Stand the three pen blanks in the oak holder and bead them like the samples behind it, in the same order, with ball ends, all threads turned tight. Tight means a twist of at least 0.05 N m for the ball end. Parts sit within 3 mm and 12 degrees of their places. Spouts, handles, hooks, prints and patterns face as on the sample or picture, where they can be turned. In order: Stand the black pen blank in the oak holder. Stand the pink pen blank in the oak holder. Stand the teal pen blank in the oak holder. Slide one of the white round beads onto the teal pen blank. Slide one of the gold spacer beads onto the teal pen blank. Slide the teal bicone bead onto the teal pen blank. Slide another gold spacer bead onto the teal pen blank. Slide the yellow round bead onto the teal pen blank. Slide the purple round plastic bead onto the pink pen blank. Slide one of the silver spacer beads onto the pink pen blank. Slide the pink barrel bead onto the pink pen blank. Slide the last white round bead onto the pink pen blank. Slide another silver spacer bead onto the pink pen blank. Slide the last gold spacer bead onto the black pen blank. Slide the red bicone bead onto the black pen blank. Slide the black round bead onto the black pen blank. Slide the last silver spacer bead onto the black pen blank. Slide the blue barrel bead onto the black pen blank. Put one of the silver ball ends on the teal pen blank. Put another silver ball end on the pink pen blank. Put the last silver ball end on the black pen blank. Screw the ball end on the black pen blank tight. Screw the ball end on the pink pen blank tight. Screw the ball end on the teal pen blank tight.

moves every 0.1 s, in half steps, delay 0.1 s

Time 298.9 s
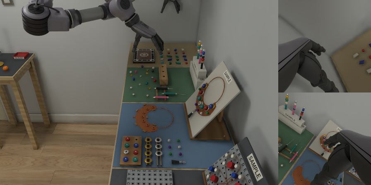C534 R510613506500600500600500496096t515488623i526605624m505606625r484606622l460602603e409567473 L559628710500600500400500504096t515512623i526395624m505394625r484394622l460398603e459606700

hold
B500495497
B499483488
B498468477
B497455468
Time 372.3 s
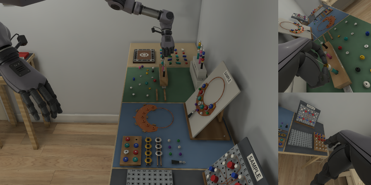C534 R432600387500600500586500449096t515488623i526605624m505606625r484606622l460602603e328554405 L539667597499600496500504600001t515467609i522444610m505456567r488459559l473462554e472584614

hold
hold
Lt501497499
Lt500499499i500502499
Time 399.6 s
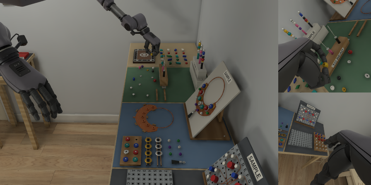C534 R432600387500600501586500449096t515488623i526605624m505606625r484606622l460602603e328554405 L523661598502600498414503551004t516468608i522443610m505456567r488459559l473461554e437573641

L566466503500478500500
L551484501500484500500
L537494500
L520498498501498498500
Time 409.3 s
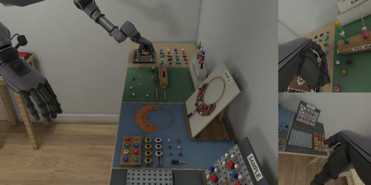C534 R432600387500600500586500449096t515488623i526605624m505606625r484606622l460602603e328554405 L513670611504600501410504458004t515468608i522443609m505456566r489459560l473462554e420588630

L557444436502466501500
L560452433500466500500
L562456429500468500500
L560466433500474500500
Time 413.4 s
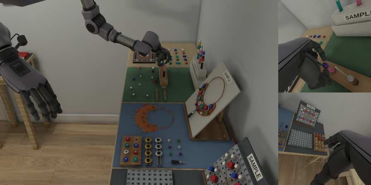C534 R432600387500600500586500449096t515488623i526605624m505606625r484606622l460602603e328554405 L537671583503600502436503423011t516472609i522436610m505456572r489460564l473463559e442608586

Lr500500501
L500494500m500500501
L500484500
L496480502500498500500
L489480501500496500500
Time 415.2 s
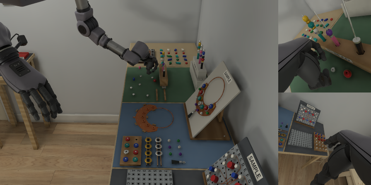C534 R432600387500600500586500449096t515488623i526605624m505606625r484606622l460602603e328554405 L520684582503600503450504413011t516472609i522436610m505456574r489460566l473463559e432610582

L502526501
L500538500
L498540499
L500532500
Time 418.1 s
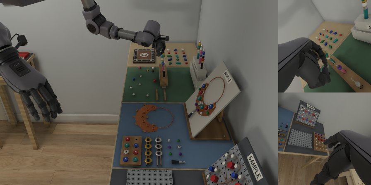C534 R432600387500600500586500449096t515488623i526605624m505606625r484606622l460602603e328554405 L533654583502600503464503407002t516467609i522444610m505456567r488459560l473462554e444608585

L520492498500496500500r500499499l500499499
hold
L502500501
hold
hold
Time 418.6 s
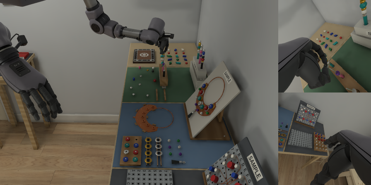C534 R432600387500600500586500449096t515488623i526605624m505606625r484606622l460602603e328554405 L537652583502600503466503406002t516467609i522444610m505456567r488458559l472461554e449607584

L500508500
L500514500
L500516500
L501514498
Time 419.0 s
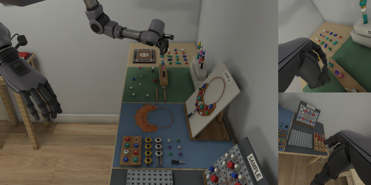C534 R432600387500600500586500449096t515488623i526605624m505606625r484606622l460602603e328554405 L537654583502600503466503406002t516467609i522444610m505456567r488458559l472461554e449607583

L500514500
L500516500
L500526500
L500536500
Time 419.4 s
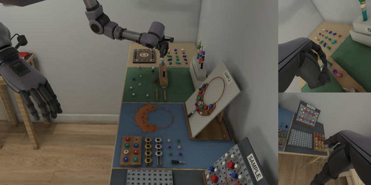C534 R432600387500600500586500449096t515488623i526605624m505606625r484606622l460602603e328554405 L537658583502600503466503406002t516467609i522444610m505456567r488458559l472461554e449607583

L499540502
L499538502
L500530500
L500518500
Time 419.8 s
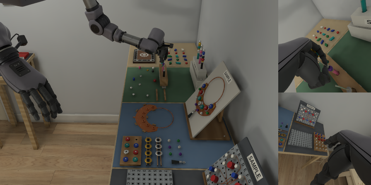C534 R432600387500600500586500449096t515488623i526605624m505606625r484606622l460602603e328554405 L537666583502600503466503406002t516467609i522444610m505456567r488458559l472461554e449608581

L500508500
L500502500
hold
hold
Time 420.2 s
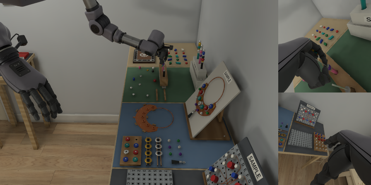C534 R432600387500600500586500449096t515488623i526605624m505606625r484606622l460602603e328554405 L537668583502600503466503406002t516467609i522444610m505456567r488458559l472461554e449608580

Lt500498500i500502499
Lt500500499i500501500
Lt500501500i500499500
hold
Lt500501500i500498500
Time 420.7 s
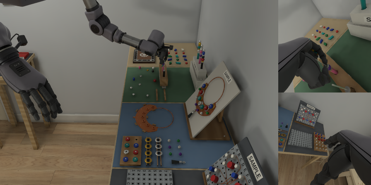C534 R432600387500600500586500449096t515488623i526605624m505606625r484606622l460602603e328554405 L537668583502600503466503406003t516468608i522444610m505456567r488458559l472461554e449608580

Lt500502500i500498500
Lt500505500i500495500
Lt500505500i501492500m500500504r500501503l500501503
Lt500503500m500500505r500501505l500501504
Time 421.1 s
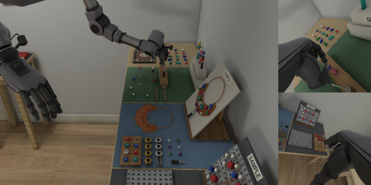C534 R432600387500600500586500449096t515488623i526605624m505606625r484606622l460602603e328554405 L537668583502600503466503406006t516470608i522441610m505456567r488458559l472461554e449608580

Lt500499500i500497499m500500506r500501505l500501504
Lt500499500r500501504l500501503
hold
Lm500500501
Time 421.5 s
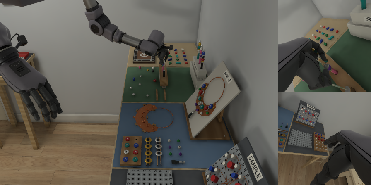C534 R432600387500600500586500449096t515488623i526605624m505606625r484606622l460602603e328554405 L537668583502600503466503406011t516472608i522436609m505456573r489460565l473462558e449608580

Lr500500501l500500501
L500498500
hold
L500492500
L500478500
L495462503500498500500
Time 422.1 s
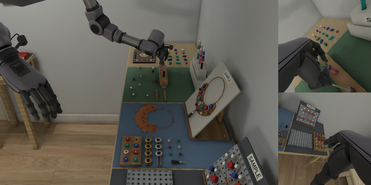C534 R432600387500600500586500449096t515488623i526605624m505606625r484606622l460602603e328554405 L537667583502600503466503406011t516472608i522436609m505456574r489460566l473462560e449608580

L488452511500496500500
L473458522500494500500
L459476533500492500500
L443502546502490501500
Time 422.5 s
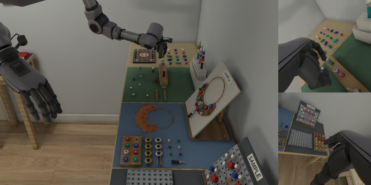C534 R433600387500600500586500449096t515488623i526605624m505606625r484606622l460602603e328554405 L534658586502600503469503405011t516472608i522436609m505456574r489460566l473462560e446608585

L434526554502486501500
L428544557499486502500
L430552558499486502500
L434558557500490500500
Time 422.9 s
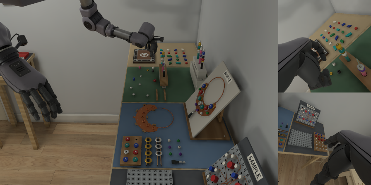C534 R432600387500600500586500449096t515488623i526605624m505606625r484606622l460602603e328554405 L520662597502600503477503403011t516472608i522436609m505456574r489460566l473462560e436607597

L438562552500494500500
L440562546
L452558538
L467548527
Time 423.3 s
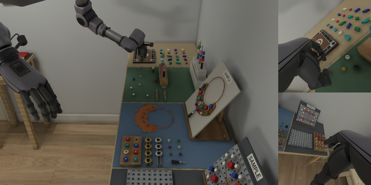C534 R432600387500600500586500449096t515488623i526605624m505606625r484606622l460602603e328554405 L506676608501600503483503402011t516472608i522436609m505456574r489460566l473462560e426604605

L481532516
L491518508
L496506502
hold
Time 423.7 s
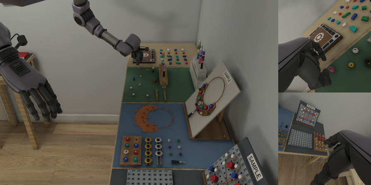C534 R432600387500600500586500449096t515488623i526605624m505606625r484606622l460602603e328554405 L501683613501600503483503402011t516472608i522436609m505456574r489460566l473462560e423604606

L500500500
hold
hold
L503512500
L502526501
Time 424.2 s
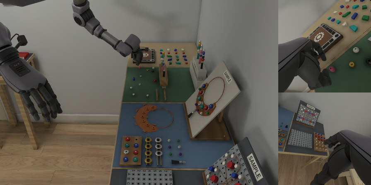C534 R432600387500600500586500449096t515488623i526605624m505606625r484606622l460602603e328554405 L501684613501600503483503402011t516472608i522436609m505456574r489460566l473462560e423604606

L500536500
L500540500
L501530498
L498520499
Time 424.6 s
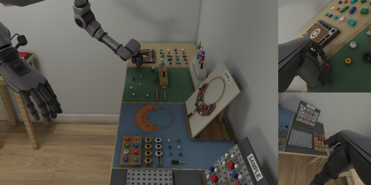C534 R432600387500600500586500449096t515488623i526605624m505606625r484606622l460602603e328554405 L501691613501600503483503402011t516472608i522436609m505456574r489460566l473462560e425606602

L499510502
hold
hold
L500500500
Lt500498500i500501500
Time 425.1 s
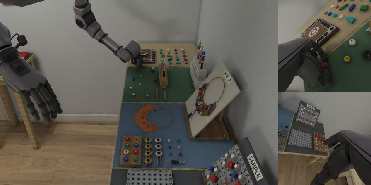C534 R432600387500600500586500449096t515488623i526605624m505606625r484606622l460602603e328554405 L501694613501600503483503402011t516472608i522436609m505456574r489460566l473462560e426606600

Lt500495500i500505500
hold
Li500505500
Lt500498500i500505500
Lt500498500i500505500
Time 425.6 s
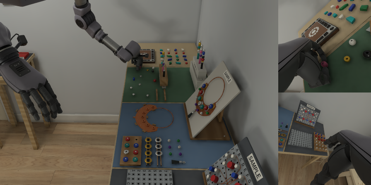C534 R432600387500600500586500449096t515488623i526605624m505606625r484606622l460602603e328554405 L501694613501600503483503402005t516468608i522440609m505456574r489460566l473462560e426606600

Lt500500499i500501499
Lt501499498i500501498m500500497r500500497l500500498
L500498500t501498498
L500486500t501496499i500504499m500500497r500500497l500500497
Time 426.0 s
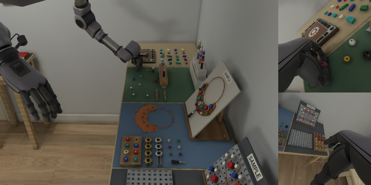C534 R432600387500600500586500449096t515488623i526605624m505606625r484606622l460602603e328554405 L501694613501600503483503402004t515468608i522442609m505456573r489460565l473462559e426606600

L501468498m500500497r500500497
L507442495500506500500m500500497l500500498
L515422489500512500500m500500497r500499497l500500498
L529418478500518500500m500500497
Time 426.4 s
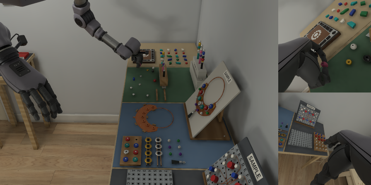C534 R432600387500600500586500449096t515488623i526605624m505606625r484606622l460602603e328554405 L502686612501600503481503402003t516467608i522443610m505456569r489460561l473462556e424605604

L544422466500522500500l500499498
L556428456500526500500
L558438452500528500500
L564446446500528500500
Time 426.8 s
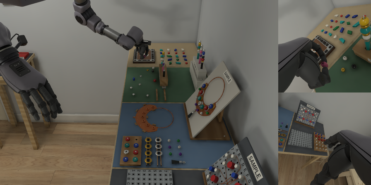C534 R432600387500600500586500449096t515488623i526605624m505606625r484606622l460602603e328554405 L510669605502600503465503406003t516467608i522443610m505456566r488459559l473462554e425603608

L568450445500528500500
L571456444500528500500
L569462446500526500500
L562470448500520500500
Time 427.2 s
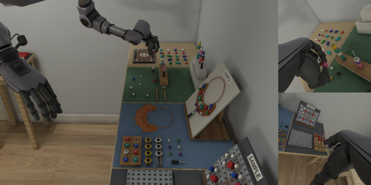C534 R432600387500600500586500449096t515488623i526605624m505606625r484606622l460602603e328554405 L525658594502600503446503416003t516467608i522443610m505456566r488459559l473461554e433605601

L549478458500514500500
L536486470498508499500
L521492484498504499500
L509498492
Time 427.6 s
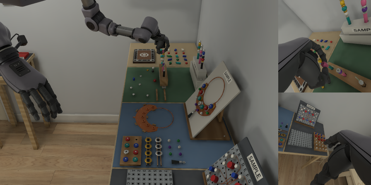C534 R432600387500600500586500449096t515488623i526605624m505606625r484606622l460602603e328554405 L535653585502600502437503422003t516467608i522443610m505456566r488459559l473461554e442607593

hold
hold
hold
L500506500501502498500
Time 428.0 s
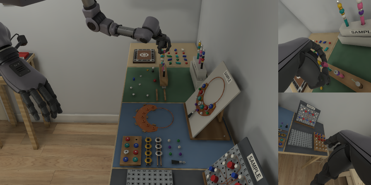C534 R432600387500600500586500449096t515488623i526605624m505606625r484606622l460602603e328554405 L537652583503600502436503423003t516467608i522443610m505456566r488459559l473461554e443607592

L500514500
L498518499500500500500
L500518500
L500520500
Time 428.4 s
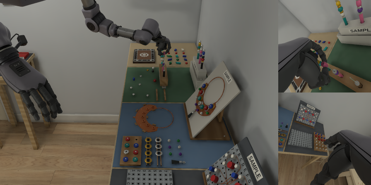C534 R432600387500600500586500449096t515488623i526605624m505606625r484606622l460602603e328554405 L537655583503600502436504423003t516467608i522443610m505456566r488459559l473461554e442607591

L500524500
L500534500
L500542500
L500536500
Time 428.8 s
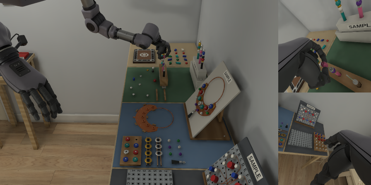C534 R432600387500600500586500449096t515488623i526605624m505606625r484606622l460602603e328554405 L537662583503600502436504423003t516467608i522443610m505456566r488459559l473461554e442608590

L500524500
L500510500
L500504500
hold
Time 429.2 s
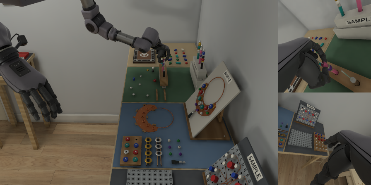C534 R432600387500600500586500449096t515488623i526605624m505606625r484606622l460602603e328554405 L537666583503600502436504423003t516467608i522443610m505456566r488459559l473461554e442608588

hold
Lt500498499
Lt500499500i500501500
L500498500t500501500i500499500
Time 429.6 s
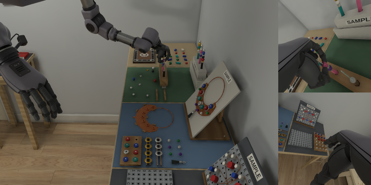C534 R432600387500600500586500449096t515488623i526605624m505606625r484606622l460602603e328554405 L537667583503600502436504423003t515468608i522443610m505456566r488459559l473461554e442608588

hold
Lt500501500i500499500
Lt500501500i500499500
Lt500503500i500497500
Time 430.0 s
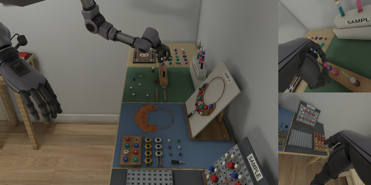C534 R432600387500600500586500449096t515488623i526605624m505606625r484606622l460602603e328554405 L537666583503600502436504423005t515469608i522442610m505456566r488459559l473461554e442608588

Lt501506500i501493500m500500502r500500502l500500502
Lt500504500m500500505r500501504l500501504
Lt500501500m500500506r500501505l500501504
Lm500500505r500501504l500501503
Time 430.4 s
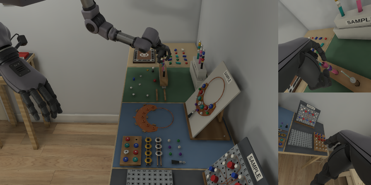C534 R432600387500600500586500449096t515488623i526605624m505606625r484606622l460602603e328554405 L537666583503600502436504423013t516474608i523435610m505456569r489460562l473462556e442608588

Lm500500503l500500502
Lm500500502
Lr500500501l500500501
L500496500
L500486500
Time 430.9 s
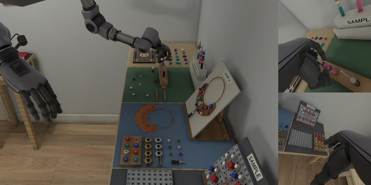C534 R432600387500600500586500449096t515488623i526605624m505606625r484606622l460602603e328554405 L537666583503600502436504423012t515473608i523434610m505456574r489460566l473463559e442608588

L496474502500498500500
L489456507500494500500
L478446513500490500500
L470458527500488500500
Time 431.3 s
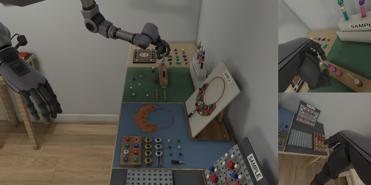C534 R432600387500600500586500449096t515488623i526605624m505606625r484606622l460602603e328554405 L536659584503600502438504421012t515473608i523434610m505456574r489460566l473463559e441608590

L464478540500486503500
L458504553500484503500
L457526563500484500500
L460550566500490500500
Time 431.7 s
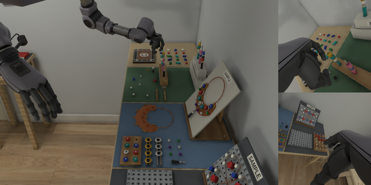C534 R432600387500600500586500449096t515488623i526605624m505606625r484606622l460602603e328554405 L527656594502600502447503415012t515473608i523434610m505456574r489460566l473463559e437606600

L467564567
L478574560500498500500
L487578552
L500572537
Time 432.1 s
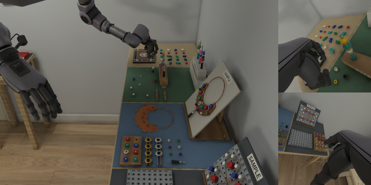C534 R432600387500600500586500449096t515488623i526605624m505606625r484606622l460602603e328554405 L521671607502600502450503413012t515473608i523434610m505456574r489460566l473463559e432602609

L509562523
L514546512
L510528503
L506510500
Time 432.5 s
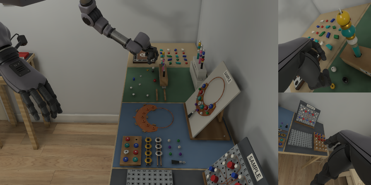C534 R432600387500600500586500449096t515488623i526605624m505606625r484606622l460602603e328554405 L523682612502600502450503413012t515473608i523434610m505456574r489460566l473463559e435604605

hold
L500500500
hold
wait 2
L502512501
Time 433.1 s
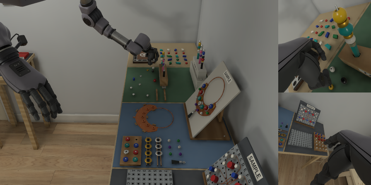C534 R432600387500600500586500449096t515488623i526605624m505606625r484606622l460602603e328554405 L523684612502600503450503413012t515473608i523434610m505456574r489460566l473463559e435604604

L502526501
L500536500
L501540498
L500532500
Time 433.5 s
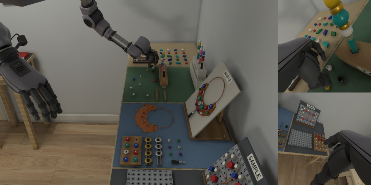C534 R432600387500600500586500449096t515488623i526605624m505606625r484606622l460602603e328554405 L524690612502600503450503413012t515473608i523434610m505456574r489460566l473463559e437605601

L500520500
L499510502
hold
hold
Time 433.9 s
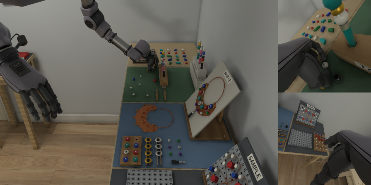C534 R432600387500600500586500449096t515488623i526605624m505606625r484606622l460602603e328554405 L523694612502600503450503413012t515473608i523434610m505456574r489460566l473463559e439606598

hold
L500500500t500497500i500504500
Lt500495500i499505500
Li499505500
Li499506500
Lt500498500i499506500
